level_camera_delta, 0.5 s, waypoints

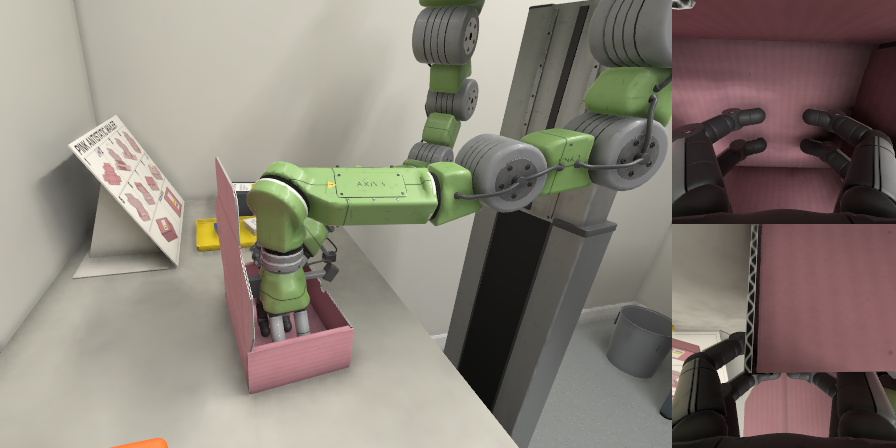R -124 349 588, -75 58 -33, 41 1 -91, 9, tips 20 -20 131, 18 5 128, -18 9 128, -18 -11 127. L -62 410 460, -1 100 0, 40 0 -92, 36, tips 19 26 130, 18 -26 130, -18 -27 130, -18 26 130. Base. Camera 410, 3 39 92, 100 -7 0

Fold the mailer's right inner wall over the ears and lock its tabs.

R496469505509500478557t499476515i500540512m500531512r500471513 L504455498500499499506t500502501i500504498m500504497r500495497 B500500500
